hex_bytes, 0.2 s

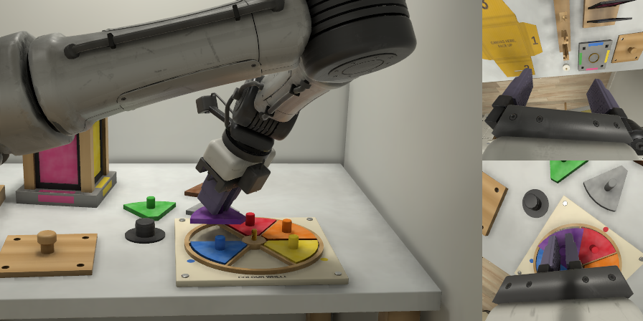R -27 351 1004, -39 86 32, 64 0 76, 13. L -564 131 972, 2 100 1, 98 -1 -18, 94. Camera 420, 1 28 96, 100 -3 0

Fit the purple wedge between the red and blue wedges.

7E37EC83D846803789FF4800800800800800800000
